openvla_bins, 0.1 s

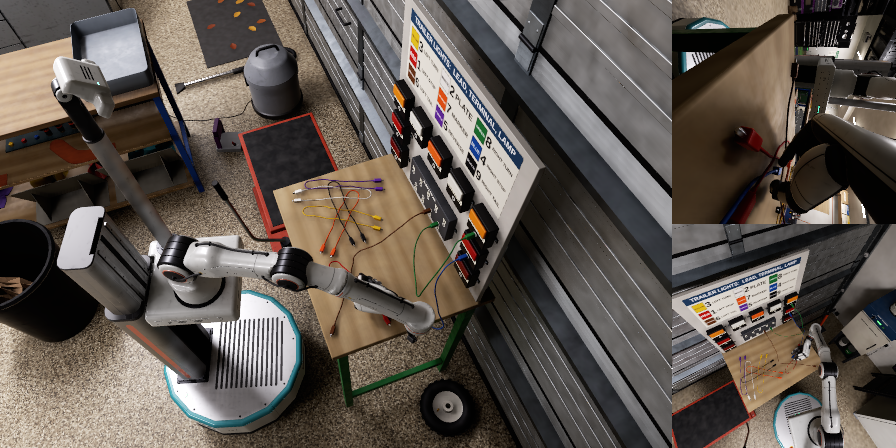R 108 208 1689, -3 -40 92, -100 8 1, 10, tips 21 43 176, 23 91 178, 7 57 90, -14 57 94, -30 55 84. Base. Camera 1564, -5 -53 -85

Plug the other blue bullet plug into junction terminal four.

128 128 128 128 128 128 17 128 130 128 127 126 128 130 132 140 128 128 128 128 128 128 128 128 128
